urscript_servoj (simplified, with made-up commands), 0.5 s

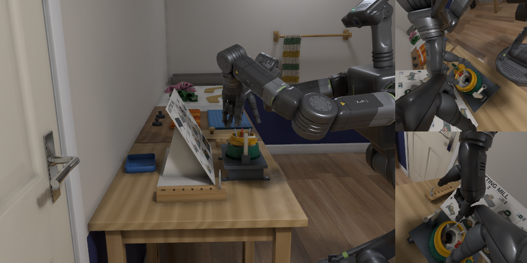R joints 83 14 -53 100 -128 96 -132, 524 32 181, -4 10 -99, 92 38 0, 96, tips 15 -12 123, 24 105 124, 6 106 125, -10 40 66, -22 39 60. L joints 95 25 -57 73 97 -102 -47, 545 114 201, 3 20 -98, 13 97 20, 71, tips 15 12 123, 15 -105 124, 6 -43 74, -10 -40 66, -22 -39 59. Torso joints 189. Base. Camera 613 1304 498, 5 -96 -26, -100 -5 -2
right: servoj([1.4569, 0.2381, -0.9329, 1.7536, -2.2383, 1.6805, -2.2982])
right: rq_move(0)
right: set_thumb([0.015, -0.012, 0.123])
right: set_index([0.024, 0.105, 0.124])
right: set_middle([0.006, 0.106, 0.125])
right: set_ring([-0.010, 0.040, 0.066])
right: set_little([-0.022, 0.039, 0.060])
left: servoj([1.6663, 0.4326, -1.0023, 1.2702, 1.6989, -1.7824, -0.8162])
left: rq_move(66)
left: set_thumb([0.015, 0.012, 0.123])
left: set_index([0.015, -0.105, 0.124])
left: set_middle([0.006, -0.043, 0.074])
left: set_ring([-0.010, -0.040, 0.066])
left: set_little([-0.022, -0.039, 0.059])
set_torso([0.189])
set_base([0.000, 0.000, 0.0000])

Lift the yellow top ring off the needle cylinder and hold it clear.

right: servoj([1.4070, 0.2604, -0.9655, 1.7748, -2.2673, 1.6323, -2.2994])
right: set_index([0.023, 0.106, 0.124])
right: set_little([-0.021, 0.039, 0.059])
left: servoj([1.6011, 0.4514, -1.0155, 1.3162, 1.6616, -1.7346, -0.8179])
left: rq_move(64)
left: set_thumb([0.015, 0.013, 0.123])
left: set_little([-0.021, -0.039, 0.059])
